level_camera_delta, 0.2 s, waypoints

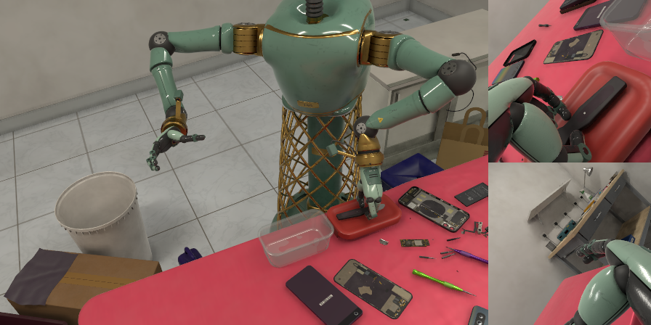R -207 609 769, 65 -14 -75, -76 0 -65, 81, tips 13 -24 96, 18 103 96, 3 103 97. L 203 802 724, -10 99 -3, -20 1 98, 9, tips 15 -24 91, 15 -54 91, 6 -38 53. Camera 1524, -7 65 76, 99 10 0

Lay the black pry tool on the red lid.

R500500500500500500500t500500500i500500500m500500500 L500501500500500500491t502481489i504518489m500500501
